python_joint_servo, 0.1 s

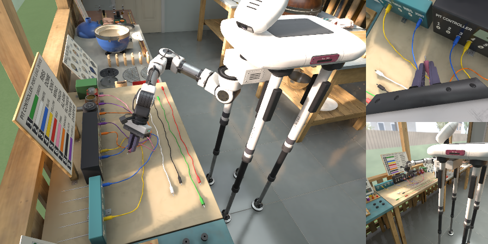R joints 49 102 -85 117 87 -63 32, 745 153 113, 38 32 -87, 65 -76 0, 12. Torso joints 602. Base. Camera 766 849 882, -25 -70 -67, -96 29 5
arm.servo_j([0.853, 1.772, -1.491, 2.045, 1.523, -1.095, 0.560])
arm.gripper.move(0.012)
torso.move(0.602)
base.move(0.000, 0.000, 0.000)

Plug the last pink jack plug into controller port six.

arm.servo_j([0.869, 1.785, -1.506, 2.022, 1.470, -1.117, 0.698])
arm.gripper.move(0.000)
